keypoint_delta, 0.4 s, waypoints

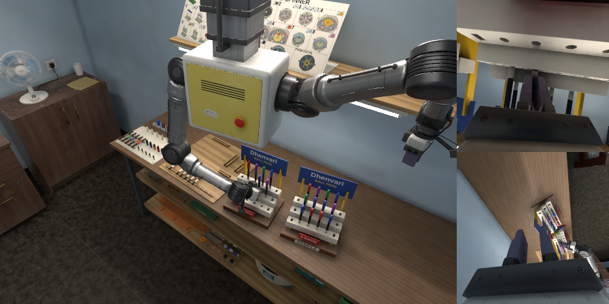R 602 638 740, 0 100 0, -74 0 -67, 24. L 132 1035 976, 57 57 59, -72 0 69, 8. Base. Camera 1171, -1 63 78, 100 1 0

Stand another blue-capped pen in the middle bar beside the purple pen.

R500500500499500500500500499 L501505500488502510509502490 B500500500
